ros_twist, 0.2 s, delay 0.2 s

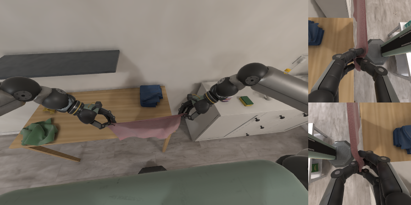R 393 -194 292, 1 55 -83, 100 -1 1, 0, tips 0 -2 143, 23 4 145, 0 14 148, -23 -6 141. L 389 187 292, -6 -58 -81, -100 9 1, 2, tips 0 0 143, 23 1 145, 0 -19 147, -23 -18 144. Base. Head -6 52. Camera 129 -8 766, 61 -6 -79, -10 -99 0

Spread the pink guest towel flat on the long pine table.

right_twist: {linear: {x: -0.015, y: 0.010, z: -0.057}, angular: {x: 0.00, y: 0.00, z: 0.00}}
right_gripper: {position: 0.000}
right_thumb: {thumb_x: 0.000, thumb_y: 0.000, thumb_z: 0.000}
right_index: {index_x: 0.000, index_y: 0.000, index_z: 0.000}
right_middle: {middle_x: 0.000, middle_y: 0.000, middle_z: 0.000}
right_ring: {ring_x: 0.000, ring_y: 0.000, ring_z: 0.000}
left_twist: {linear: {x: -0.015, y: -0.010, z: -0.056}, angular: {x: 0.02, y: 0.00, z: 0.03}}
left_gripper: {position: 0.000}
left_thumb: {thumb_x: 0.000, thumb_y: 0.000, thumb_z: 0.000}
left_index: {index_x: 0.000, index_y: 0.000, index_z: 0.000}
left_middle: {middle_x: 0.000, middle_y: 0.000, middle_z: 0.000}
left_ring: {ring_x: 0.000, ring_y: 0.000, ring_z: 0.000}
cmd_vel: {linear: {x: 0.000, y: 0.000}, angular: {z: 0.00}}
head: {pan: 0.00, tilt: 0.00}
